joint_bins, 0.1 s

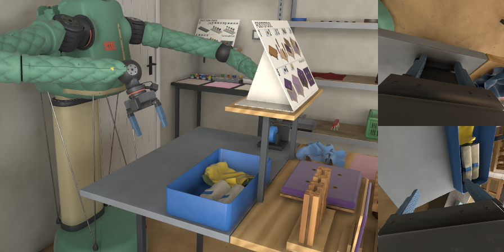R joints 55 79 -67 132 57 -71 -34, 627 -402 1011, 43 0 -90, 90 -1 43, 110. L joints 75 44 -97 71 106 -60 -71, 905 316 819, 0 -37 -93, 100 -1 0, 70. Torso joints 762. Base. Camera 1310 -1423 1385, -44 85 -28, 88 47 2

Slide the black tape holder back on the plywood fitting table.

128 128 128 128 128 128 128 254 128 127 128 128 127 128 129 162 128 128 128 128
